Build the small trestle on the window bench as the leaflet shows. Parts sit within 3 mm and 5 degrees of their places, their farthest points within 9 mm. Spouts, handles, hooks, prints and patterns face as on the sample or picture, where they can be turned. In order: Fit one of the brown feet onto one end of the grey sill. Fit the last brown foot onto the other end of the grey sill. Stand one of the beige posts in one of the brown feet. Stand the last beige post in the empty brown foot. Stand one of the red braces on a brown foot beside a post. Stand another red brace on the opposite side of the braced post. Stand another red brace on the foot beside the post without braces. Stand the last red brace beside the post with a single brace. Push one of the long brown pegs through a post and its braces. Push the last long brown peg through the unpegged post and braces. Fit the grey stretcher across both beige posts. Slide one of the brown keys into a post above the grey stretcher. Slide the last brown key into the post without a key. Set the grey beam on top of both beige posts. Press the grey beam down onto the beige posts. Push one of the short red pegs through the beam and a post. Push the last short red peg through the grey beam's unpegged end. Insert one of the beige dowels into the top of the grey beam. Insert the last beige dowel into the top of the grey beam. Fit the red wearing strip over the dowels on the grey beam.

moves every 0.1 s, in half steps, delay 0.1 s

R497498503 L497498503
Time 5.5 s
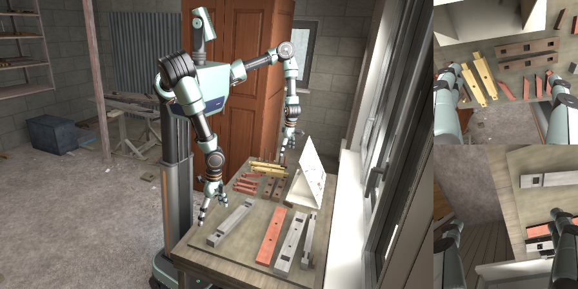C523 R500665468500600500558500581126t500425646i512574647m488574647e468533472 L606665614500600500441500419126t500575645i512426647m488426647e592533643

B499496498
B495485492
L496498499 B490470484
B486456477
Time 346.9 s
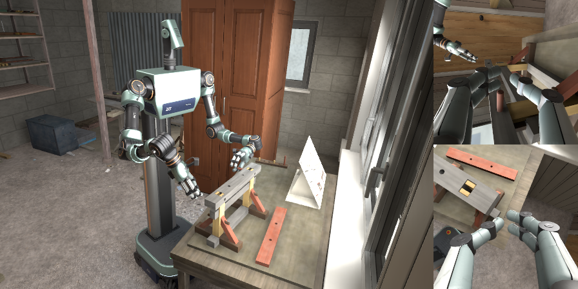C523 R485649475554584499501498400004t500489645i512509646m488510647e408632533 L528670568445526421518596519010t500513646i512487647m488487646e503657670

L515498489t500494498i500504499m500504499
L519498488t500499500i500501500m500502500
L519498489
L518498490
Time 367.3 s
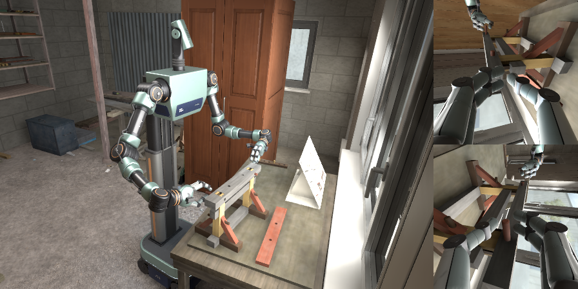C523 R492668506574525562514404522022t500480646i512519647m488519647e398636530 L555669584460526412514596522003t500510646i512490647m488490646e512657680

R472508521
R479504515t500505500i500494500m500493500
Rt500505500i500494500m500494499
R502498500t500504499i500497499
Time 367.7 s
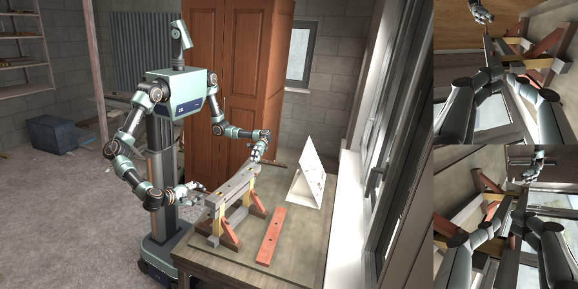C523 R486670509574525562514404522011t500485646i512514647m488513647e393634531 L555669584460526412514596522003t500510646i512490647m488490646e512657680

R511498495t500512495i500491496m500490496
R517498492t500504499i500497499m500497499
R520498489t500507497i500493498m500494498
R518498488t500496503i500502502m500504502
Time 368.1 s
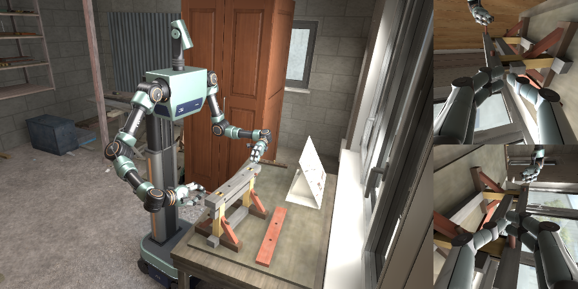C523 R489670507574525563514403522000t500493643i512507645m488506645e398636530 L555669584460526412514596522003t500510646i512490647m488490646e512657680

R518496490i500503502
R517498492
R513498493
R507498496t500499500
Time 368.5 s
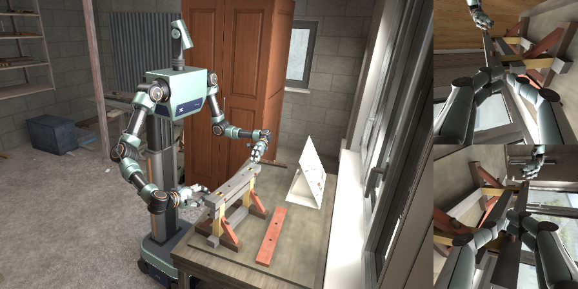C523 R493670504574525563514403522002t500490646i512509647m488509647e403637530 L555669584460526412514596522003t500510646i512490647m488490646e512657680

hold
hold
hold
hold
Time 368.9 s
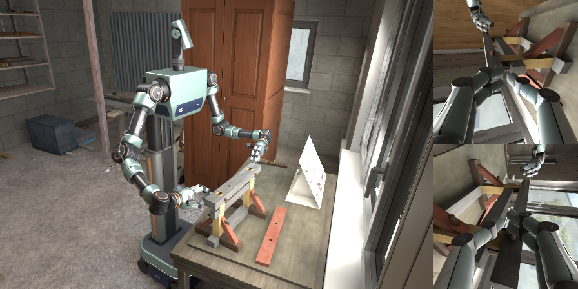C523 R494670504574525563514403522003t500489646i512510647m488509647e404637529 L555669584460526412514596522003t500510646i512490647m488490646e512657680

R480494504 L505502515505494503500t500505500i500496500m500496500
R461494507 L513506532512488506500t500513500i500488500m500488500
R452496513498498502500 L519512549518482506500
R456502516495496503500 L526516562523476509500
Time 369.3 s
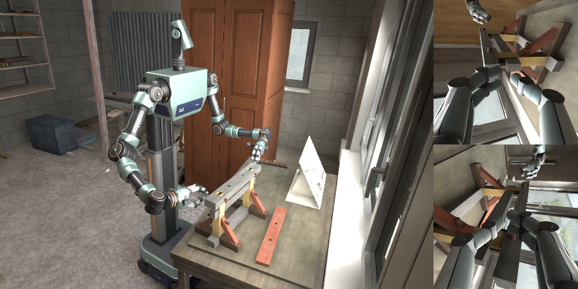C523 R487670505573526563514404523003t500489646i512510647m488509647e397635529 L558670590466532411509595531022t500520646i512482647m488482646e511657686

R476520520490494509500 L532518567525474511500
R495538524482490512500 L532518567523474511500
R507550529477486517500 L533518566525474511500
R507556531476484520500 L533518566525474511500
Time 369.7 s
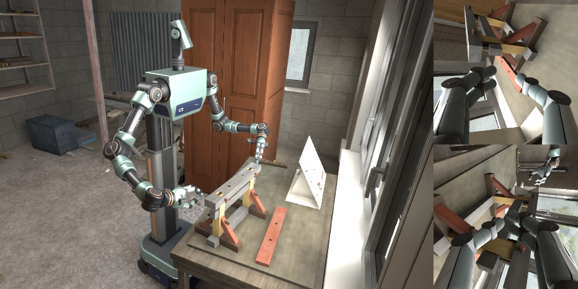C523 R484678509566539564521409535003t500489646i512510647m488509647e396635531 L565675604480546413494588548028t500523646i512478647m488478646e512654701

R506560534474484520500 L531518565525472511500
R504558536474484520500 L529518565525472511500
R504558536474484520500 L529518565525474511500
R506560534474484520500 L531518565525474511500
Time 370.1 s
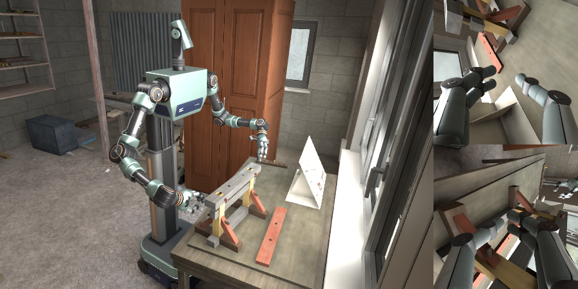C523 R485690516553558562527419552003t500489646i512510647m488509647e399639534 L571679616492559420478578559028t500523646i512478647m488478646e514650711

R508560533474486520500 L533518564525474511500
R505554532475486518500 L533518564525472511500
R504542526481488515500 L531520563525474511500
R502530518486492511500 L531518563527474510500
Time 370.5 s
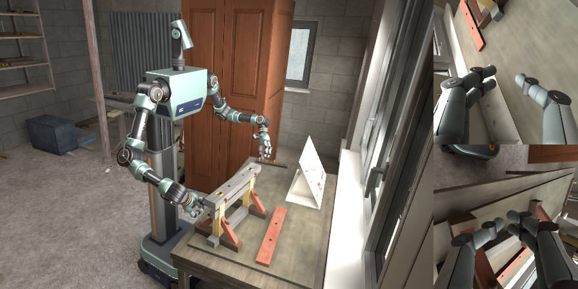C523 R487704523536576554531435570003t500489646i512510647m488509647e406647542 L580684632502574433457561567028t500523646i512478647m488478646e518642722

R500516508491496506500 L531518565527472510500
L531518563525472511500
L531518563525474511500
L533518562527474510500
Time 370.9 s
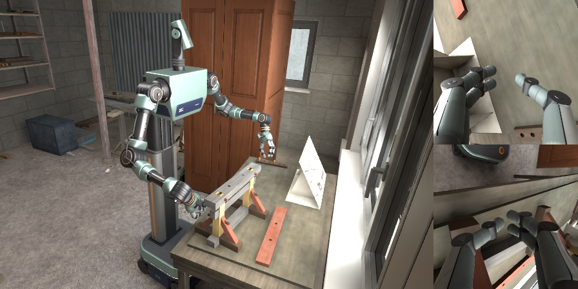C523 R487706523533579552531439573003t500489646i512510647m488509647e407649544 L587689646507586450439544566028t500523646i512478647m488478646e521638726

R498498502 L533518564527474510500
L533520562525474511500
L533518564527472510500
L533520562527472510500
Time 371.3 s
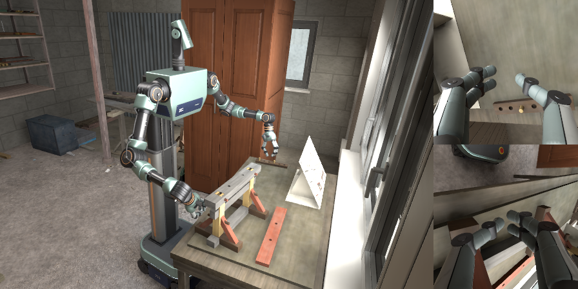C523 R487706524533579552532439573003t500489646i512510647m488509647e407649544 L595694660508595469424526559028t500523646i512478647m488478646e525637724

L532518560525474511500
L532518560525474511500
L532518560525474511500
L529518557525476509500
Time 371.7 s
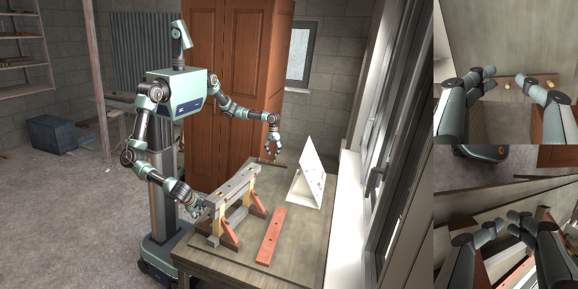C523 R487706524533579552532439573003t500489646i512510647m488509647e407649544 L602698674504599488412509546028t500523646i512478647m488478646e529638718

L523514546520480508500
L516510533515486505500
L508504519
hold
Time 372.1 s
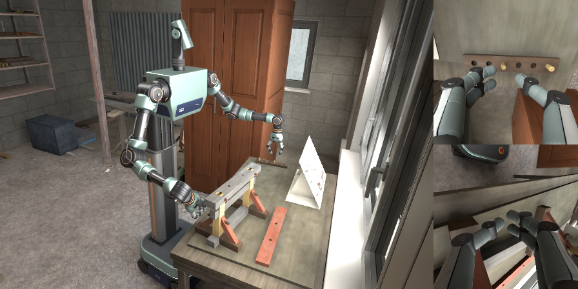C523 R487706524533579552532439573003t500489646i512510647m488509647e407649544 L606701682500600499407500537028t500523646i512478647m488478646e533638714

L498496500500500500500
hold
hold
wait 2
R498498500
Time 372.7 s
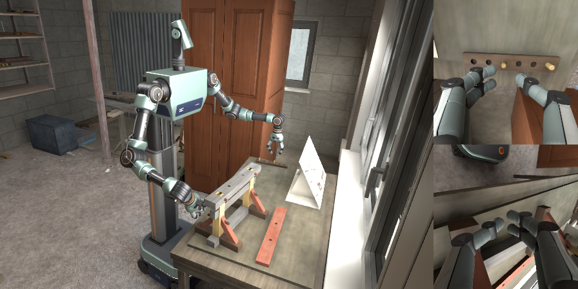C523 R487706524533579552532439573003t500489646i512510647m488509647e407649544 L606701682500600500407500537028t500523646i512478647m488478646e533638713

L498498498
hold
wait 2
L498514502
L500530502
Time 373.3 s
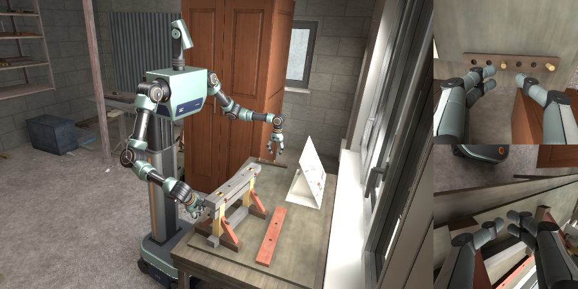C523 R487706524533579552531439573003t500489646i512510647m488509647e407649544 L606701681500600500407500537028t500523646i512478647m488478646e533639713

L500536500502500500500
L500538502502500498500
L498534502
L498528502t500496500i500504500m500504500
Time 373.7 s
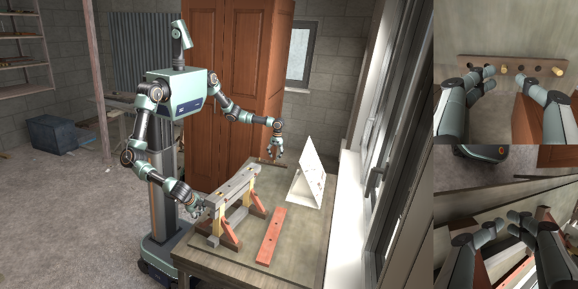C523 R487706524533579552532439573003t500489646i512510647m488509647e407649544 L607709682501600500407501537028t500523646i512478647m488478646e532641709

L498524500t500495500i500505500m500505500
L498524500t500495500i500505500
L498514500t500495500i500505500m500505500
Lt500495500i500505500m500505500
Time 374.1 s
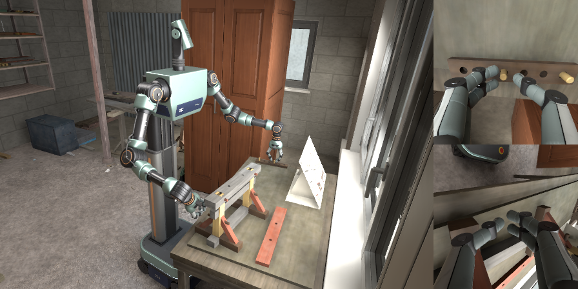C523 R487706524533579552531439573003t500489646i512510647m488509647e407649544 L607715682501600500407501537019t500518646i512483647m488483646e532642707

Lt500495500i500505500m500505500
Lt500495500i500505500m500505500
Lt500495500i500505500m500505500
Lt500495500i500505500m500505500
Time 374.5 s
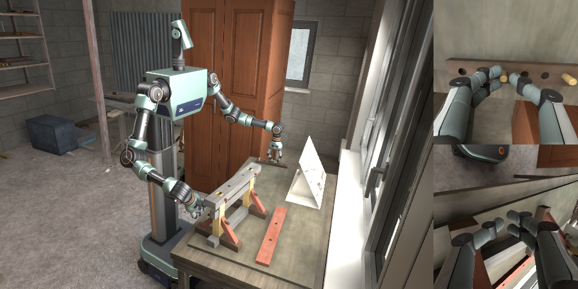C523 R487706524533579552531439573003t500489646i512510647m488509647e407649544 L607715682501600500407501537007t500512646i512488647m488488647e532642707

Lt500495500i500505500m500505500
Lt500500499i500501500m500505500
Lt500497499i500502499m500502499
Lm500500499
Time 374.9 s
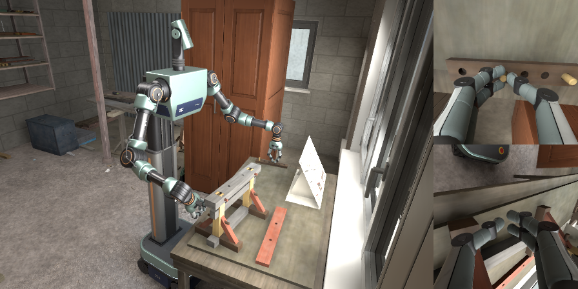C523 R487706524533579552532439573003t500489646i512510647m488509647e407649544 L607715682501600500407501537002t500510646i512491647m488493647e532642707

L498496500t500496499i500503499m500500499
L498478500
L498460498
L495448489497494497500
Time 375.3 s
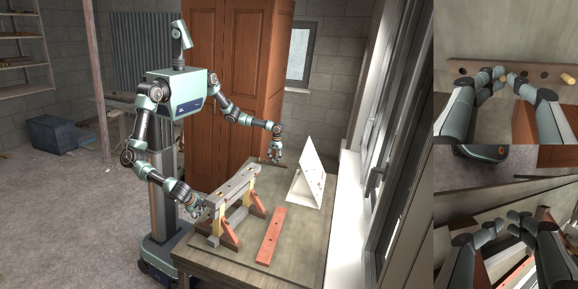C523 R487706524533579552532439573003t500489646i512510647m488509647e407649544 L607712681501600500407501537001t500509646i512491647m488492647e532641709

L490446476495488495500
L486442456491480490500
L482442440489474486500
L479440433486472485500
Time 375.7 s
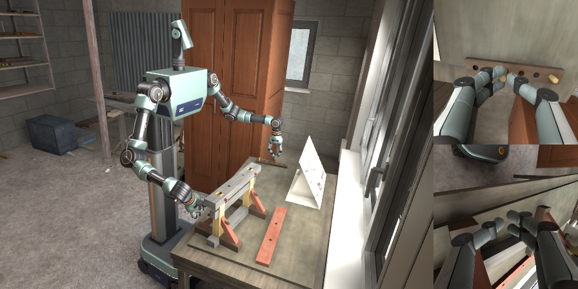C523 R487706524533579552531439573003t500489646i512510647m488509647e407649544 L605701674507600496404508526001t500509646i512491647m488492647e529641713

L478440431484472485500
L478440431484470485500
L481440433486470485500
L480440431486470485500
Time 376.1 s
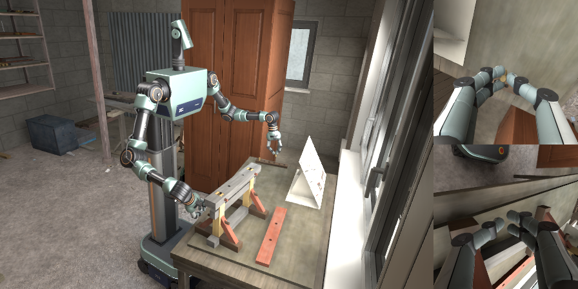C523 R487706524533579552531439573003t500489646i512510647m488509647e407649544 L601688659521597488402521503001t500509646i512491647m488492647e525644713

L480440431484472485500
L481440433484472485500
L481444437487474487500
L485456450491478490500
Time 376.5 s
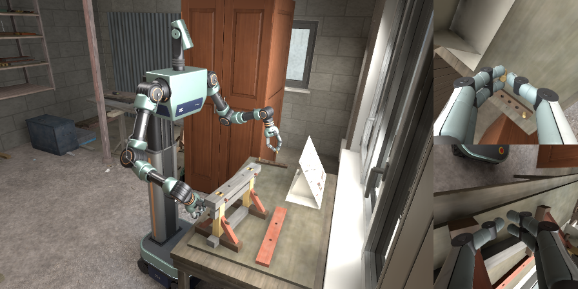C523 R487706524533579552532439573003t500489646i512510647m488509647e407649544 L597675644535592484407531479001t500509646i512491647m488492647e521650702

L488468466494484491500
L494482483
L497494497498498498500
hold
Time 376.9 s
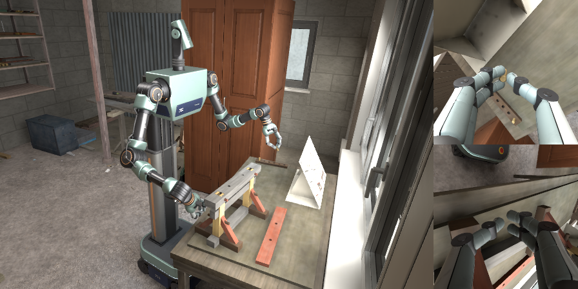C523 R487706523533579552531439573003t500489646i512510647m488509647e407649544 L596669637541590484412535469001t500509646i512491647m488492647e519653694

hold
hold
hold
B497497497
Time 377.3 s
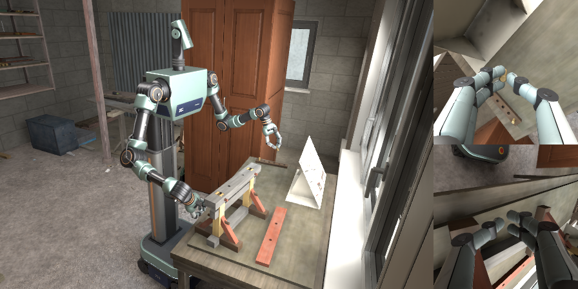C523 R487706524533579552531439573003t500489646i512510647m488509647e407649544 L596669637541590484412535469001t500509646i512491647m488492647e519653695

B489489490
B478479480
B468470471
B461463464
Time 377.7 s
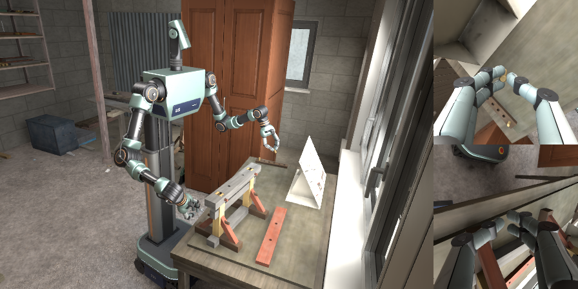C523 R470706520535579550536439571003t500489646i512510647m488509647e390648544 L585670628539590481410534474001t500509646i512491647m488492647e510653689

B459461463
B461463465
B467468469
B477477477
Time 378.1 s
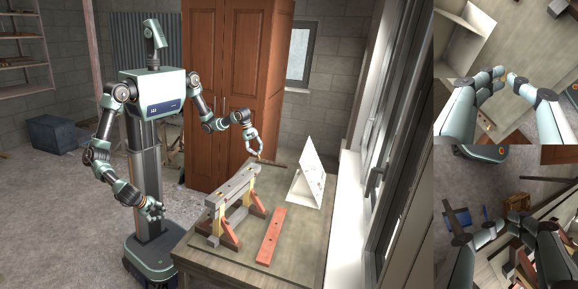C523 R432706514541578546542439567003t500489646i512510647m488509647e358648547 L557669609538590478408535483001t500509646i512491647m488492647e492653678

B488489488
hold
hold
hold
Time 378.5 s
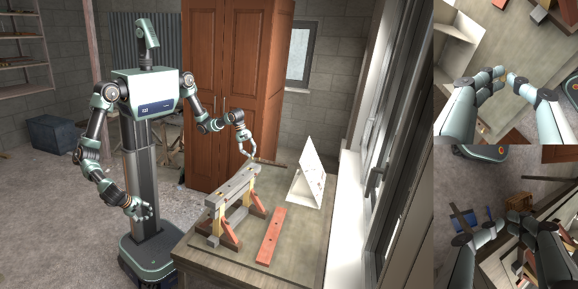C523 R427706514542579545544439566003t500489646i512510647m488509647e352649548 L554670606537590477407535485001t500509646i512491647m488492647e489653676

hold
hold
hold
hold
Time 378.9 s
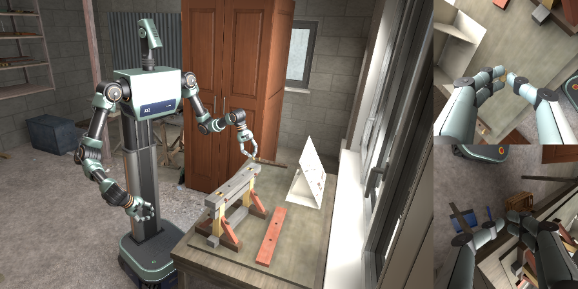C523 R426706513542579545544439566003t500489646i512510647m488509647e351648548 L554669606538590477407535485001t500509646i512491647m488492647e489653676

hold
hold
L502498499
L508490483499494503500
